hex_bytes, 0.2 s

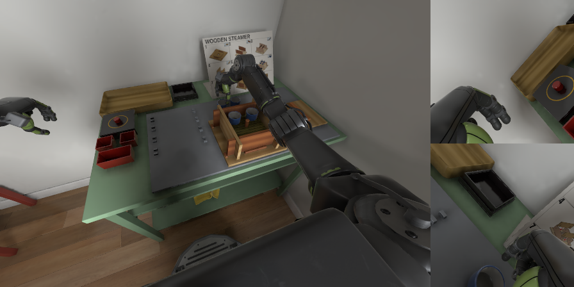R 36 439 657, 0 100 0, -56 0 83, 44, tips 15 6 124, 15 88 126, 6 43 74, -10 40 66, -21 39 60. L -525 326 342, -19 94 28, 13 31 -94, 32, tips 15 -23 125, 24 -71 125, 6 -70 125, -10 -40 66, -22 -39 60. Base. Head -19 51. Camera 519, 0 77 63, 100 0 0

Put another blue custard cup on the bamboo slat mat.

8027FF85A8008008008928008008007F680D800800800800800800800800800800800800800800800800A9B800800800800800800800800800800800800800800800800800800800800
